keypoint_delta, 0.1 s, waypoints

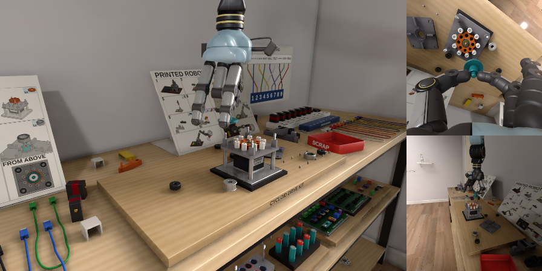R 55 111 576, -1 100 0, -41 -1 -91, 12, tips 0 -20 158, 30 105 171, 0 15 160, -30 104 172. Camera 293, 0 29 96, 100 1 0

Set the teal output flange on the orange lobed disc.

R550517501499500488506500511t500510495i500492504m500484491r500494503
